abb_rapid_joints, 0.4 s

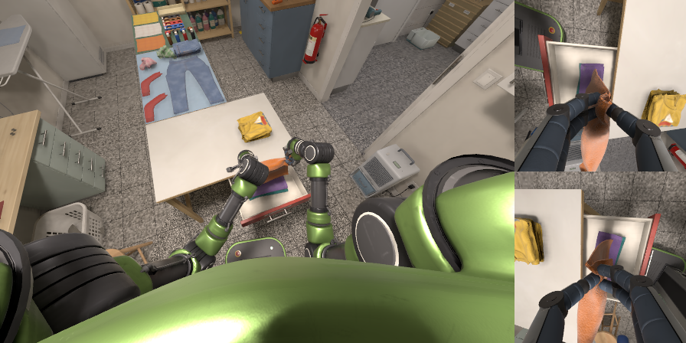R joints 8 -9 129 24 -73 152, 482 -218 1056, 20 7 -98, -90 -39 -21, 0, tips 0 -9 144, 12 4 146, -12 5 145. L joints -45 1 118 -40 -84 -131, 454 -24 1056, 21 -1 -98, 96 20 21, 0, tips 0 10 146, 12 -7 147, -12 -6 147. Torso joints 758. Base. Head -9 63. Camera 95 -11 1743, 45 -7 -89, -15 -99 0
T_ROB_R: MoveAbsJ [7.5,-9.0,128.7,24.2,-72.9,151.9], vmax, fine, tool0;
T_ROB_R: g_MoveTo 0.0;
T_ROB_R: Set_thumb [0.0,-9.0,144.3];
T_ROB_R: Set_index [11.5,4.4,146.2];
T_ROB_R: Set_middle [-11.5,4.6,144.9];
T_ROB_L: MoveAbsJ [-44.9,1.2,118.0,-39.9,-83.8,-131.3], vmax, fine, tool0;
T_ROB_L: g_MoveTo 0.0;
T_ROB_L: Set_thumb [0.0,10.4,145.9];
T_ROB_L: Set_index [11.5,-6.8,147.2];
T_ROB_L: Set_middle [-11.5,-6.2,147.2];
Set_torso [757.9];
Set_base [0.0,0.0,0.0];
Set_head [-8.7,63.0];

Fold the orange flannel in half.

T_ROB_R: MoveAbsJ [10.5,-15.5,127.9,26.9,-68.8,146.2], vmax, fine, tool0;
T_ROB_R: Set_thumb [0.0,15.6,129.3];
T_ROB_R: Set_index [11.5,-16.1,134.7];
T_ROB_R: Set_middle [-11.5,-12.5,136.1];
T_ROB_L: MoveAbsJ [-49.6,-2.5,115.6,-41.6,-83.0,-124.1], vmax, fine, tool0;
T_ROB_L: Set_thumb [0.0,-19.4,128.3];
T_ROB_L: Set_index [11.5,16.3,134.6];
T_ROB_L: Set_middle [-11.5,16.5,134.4];
Set_base [0.0,-0.1,0.0];
